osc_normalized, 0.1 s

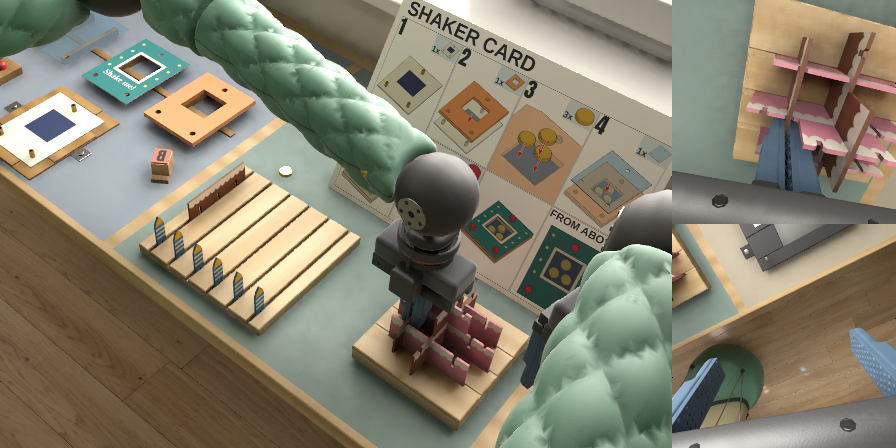R 633 -577 284, 0 0 -100, 0 -100 0, 110. L 720 -299 63, 0 0 -100, 22 -98 0, 2. Camera 223 -719 903, 45 52 -73, 79 -61 5

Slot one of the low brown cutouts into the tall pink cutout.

[0.000, 0.000, 0.000, 0.000, 0.000, 0.000, -1.00, 0.001, -0.001, 0.004, 0.000, 0.000, 0.000, 1.00]
